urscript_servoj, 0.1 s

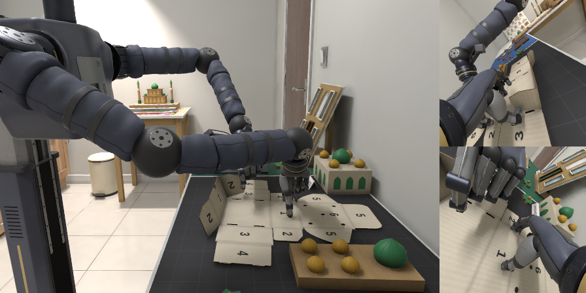R joints 57 6 -55 49 77 -67 -60, 617 18 16, 2 1 -100, 8 100 1, 81, tips 11 -5 123, 23 90 126, 6 92 124, -10 41 65, -21 39 59. L joints 93 34 -134 95 26 20 50, 491 38 50, 6 -37 -93, -14 92 -38, 39, tips 15 -10 115, 15 -84 116, 6 -43 74, -10 -40 66, -21 -39 60. Torso joints 677. Base. Camera 532 -797 378, -12 96 -24, 99 11 -2
servoj([0.9988, 0.1100, -0.9528, 0.8596, 1.3520, -1.1611, -1.0395]) # right
rq_move(41) # right
set_thumb([0.011, -0.005, 0.123]) # right
set_index([0.023, 0.090, 0.126]) # right
set_middle([0.006, 0.092, 0.124]) # right
set_ring([-0.010, 0.041, 0.065]) # right
set_little([-0.021, 0.039, 0.059]) # right
servoj([1.6265, 0.5986, -2.3351, 1.6647, 0.4569, 0.3448, 0.8762]) # left
rq_move(151) # left
set_thumb([0.015, -0.010, 0.115]) # left
set_index([0.015, -0.084, 0.116]) # left
set_middle([0.006, -0.043, 0.074]) # left
set_ring([-0.010, -0.040, 0.066]) # left
set_little([-0.021, -0.039, 0.060]) # left
set_torso([0.677])
set_base([0.000, 0.000, 0.0000])

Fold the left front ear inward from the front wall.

servoj([0.9881, 0.0968, -0.9575, 0.8151, 1.3528, -1.1551, -1.0634]) # right
rq_move(49) # right
set_thumb([0.015, 0.000, 0.125]) # right
set_index([0.024, 0.093, 0.126]) # right
set_middle([0.007, 0.090, 0.125]) # right
set_ring([-0.010, 0.041, 0.064]) # right
set_little([-0.021, 0.039, 0.058]) # right
servoj([1.6291, 0.5933, -2.3396, 1.6550, 0.4569, 0.3535, 0.8824]) # left
rq_move(152) # left
set_thumb([0.015, -0.009, 0.115]) # left
set_index([0.015, -0.083, 0.116]) # left
set_middle([0.006, -0.044, 0.074]) # left
set_little([-0.021, -0.038, 0.061]) # left
set_torso([0.676])
set_base([0.000, 0.000, -0.0004])
